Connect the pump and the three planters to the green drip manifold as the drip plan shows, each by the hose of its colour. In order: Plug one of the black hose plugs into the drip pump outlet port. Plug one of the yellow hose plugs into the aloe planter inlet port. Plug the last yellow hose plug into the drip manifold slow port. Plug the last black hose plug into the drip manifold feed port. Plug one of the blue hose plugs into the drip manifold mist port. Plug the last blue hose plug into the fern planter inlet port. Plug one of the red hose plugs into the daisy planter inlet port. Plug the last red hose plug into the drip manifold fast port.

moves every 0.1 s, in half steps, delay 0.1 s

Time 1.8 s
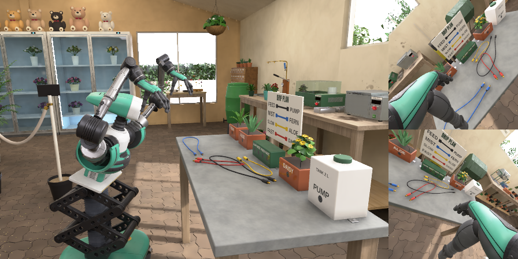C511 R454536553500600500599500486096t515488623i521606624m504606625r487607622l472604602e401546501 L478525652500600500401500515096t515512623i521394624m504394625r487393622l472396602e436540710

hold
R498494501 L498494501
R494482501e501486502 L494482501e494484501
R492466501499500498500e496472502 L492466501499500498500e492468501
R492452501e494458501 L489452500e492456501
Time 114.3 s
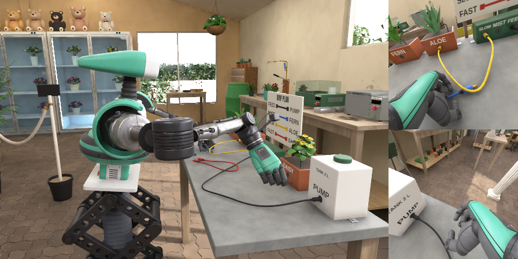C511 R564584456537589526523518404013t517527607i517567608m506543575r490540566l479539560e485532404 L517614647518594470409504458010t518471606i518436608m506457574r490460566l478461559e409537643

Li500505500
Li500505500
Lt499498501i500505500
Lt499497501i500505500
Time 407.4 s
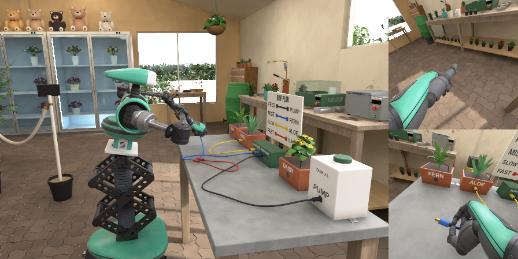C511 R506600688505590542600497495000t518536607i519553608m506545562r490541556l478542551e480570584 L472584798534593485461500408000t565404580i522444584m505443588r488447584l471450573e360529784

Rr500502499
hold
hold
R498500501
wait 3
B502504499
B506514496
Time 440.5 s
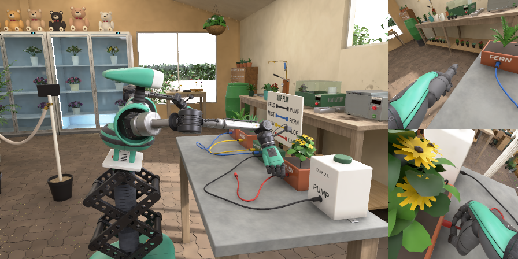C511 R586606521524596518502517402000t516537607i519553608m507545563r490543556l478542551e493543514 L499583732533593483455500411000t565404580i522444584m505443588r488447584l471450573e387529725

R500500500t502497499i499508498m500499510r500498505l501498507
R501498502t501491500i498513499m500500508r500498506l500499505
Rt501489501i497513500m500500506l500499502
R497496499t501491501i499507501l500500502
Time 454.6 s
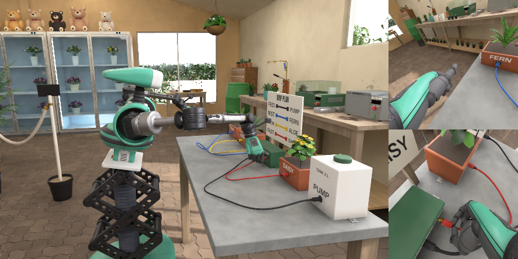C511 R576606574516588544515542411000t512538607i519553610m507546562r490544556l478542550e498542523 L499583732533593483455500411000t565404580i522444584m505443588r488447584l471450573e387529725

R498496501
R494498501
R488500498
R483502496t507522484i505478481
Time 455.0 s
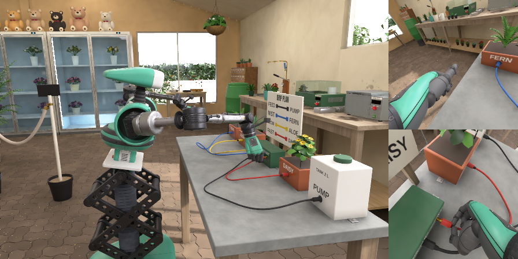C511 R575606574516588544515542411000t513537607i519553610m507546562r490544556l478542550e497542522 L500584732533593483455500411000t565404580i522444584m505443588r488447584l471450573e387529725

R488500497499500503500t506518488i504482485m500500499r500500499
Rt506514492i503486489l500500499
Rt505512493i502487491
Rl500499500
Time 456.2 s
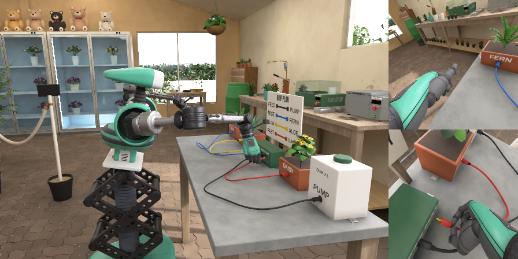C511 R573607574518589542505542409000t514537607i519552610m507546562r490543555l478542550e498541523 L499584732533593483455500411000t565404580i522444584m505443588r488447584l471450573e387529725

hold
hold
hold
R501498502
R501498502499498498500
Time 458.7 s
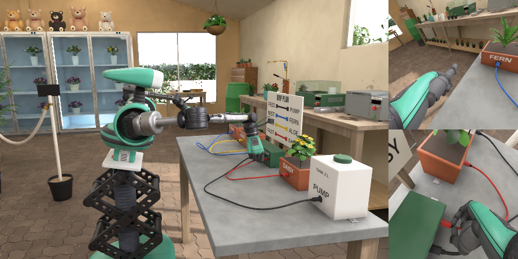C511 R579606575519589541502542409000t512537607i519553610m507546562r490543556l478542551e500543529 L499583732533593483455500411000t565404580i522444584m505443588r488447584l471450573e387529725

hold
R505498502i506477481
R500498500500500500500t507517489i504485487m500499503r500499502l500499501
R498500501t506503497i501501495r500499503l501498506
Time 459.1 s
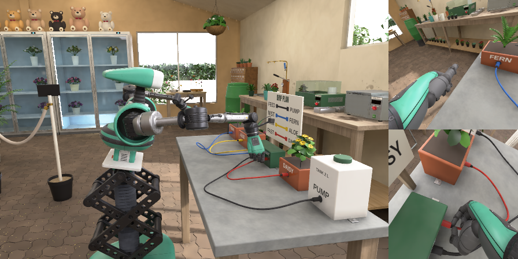C511 R578606575519589541502542409000t513537607i519553610m507545564r490543557l478541552e500542528 L499584732533593483455500411000t565404580i522444584m505443588r488447584l471450573e387529725

Rt505492500i499512497m499499509r500498508l501498505
Rt504489502i498513499m499499505r500498507
R499494498t502489503i498511501m500500506l500500502
R486478497t500496499i499504500m500500502r500500502l500500502e493480490
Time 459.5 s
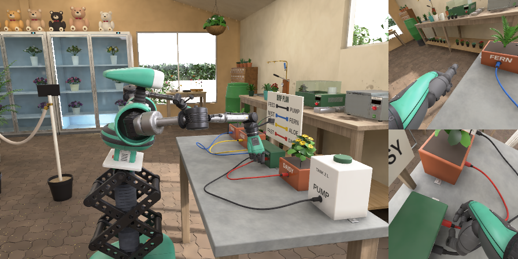C511 R578605575519589541502542409012t517528608i517566608m506544571r490540564l479539557e500542528 L499584732533593483455500411000t565404580i522444584m505443588r488447584l471450573e387529725

R472456497m500500504r500500502
R454434494i500499500m500500502l500500502
R437424490t500497500i500503500
R427420488t499491501i499508500
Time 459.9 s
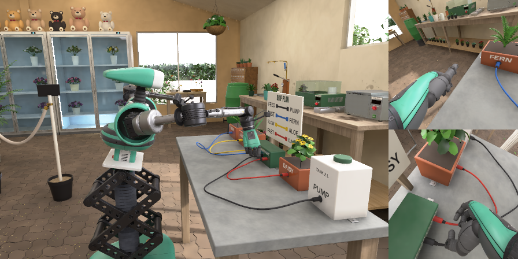C511 R568592573520589541503542409016t517525606i517569607m506544574r490540566l478539559e495536521 L499584732533593483455500411000t565404580i522444584m505443588r488447584l471450573e387529725

R420426486t498487504i498513504
R418436487t497487508i498513509e459470450
R418444487e461476456
R430454489i500504504
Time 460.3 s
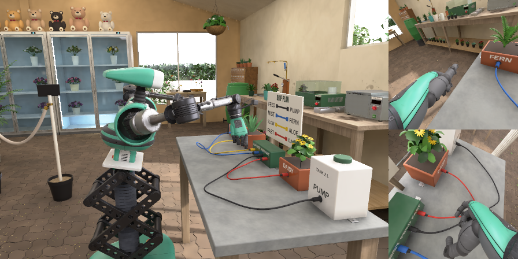C511 R553580571520589541503542409037t515511614i515583616m506544574r490540566l478539559e487530511 L499584732533593483455500411000t565404580i522444584m505443588r488447584l471450573e387529725

R446468491t500498502
R470482496
R488494498
hold
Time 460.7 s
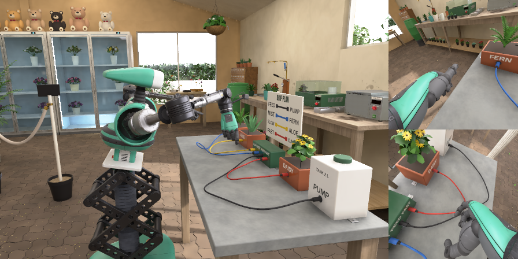C511 R546576570519589541502542409040t515509616i515585617m506544574r490540566l478539559e484529507 L499584732533593483455500411000t565404580i522444584m505443588r488447584l471450573e387529725

hold
hold
hold
hold
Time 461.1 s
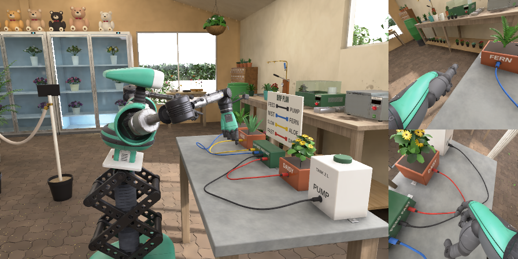C511 R546576570519589541502542409040t515509616i515585617m506544574r490540566l478539559e484529507 L499584732533593483455500411000t565404580i522444584m505443588r488447584l471450573e387529725

hold
hold
hold
hold
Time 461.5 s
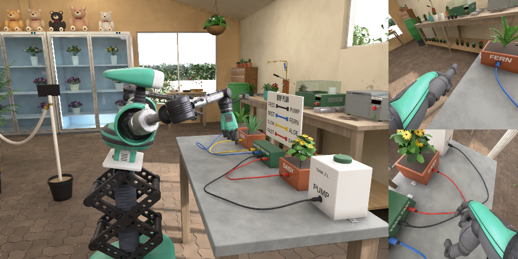C511 R546576570519589541502542409040t515509616i515585617m506544574r490540566l478539559e484529507 L499584732533593483455500411000t565404580i522444584m505443588r488447584l471450573e387529725

hold
hold
hold
hold
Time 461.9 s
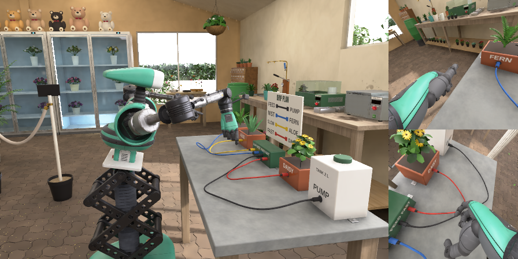C511 R546576570519589541502542409040t515509616i515585617m506544574r490540566l478539559e484529507 L499584732533593483455500411000t565404580i522444584m505443588r488447584l471450573e387529725

done
